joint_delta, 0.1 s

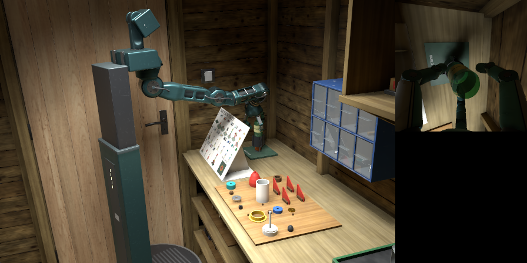R joints 17 68 30 33 -112 36, 688 -96 967, 35 8 -93, 61 -78 16, 65, tips 0 -41 153, 36 21 153, -35 20 152. Torso joints 656. Base. Camera -713 -1530 1627, 53 78 -32, 81 -58 -5

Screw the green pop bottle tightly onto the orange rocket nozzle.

R500500500500500500493t500505500i495497500m504498500 B500500500
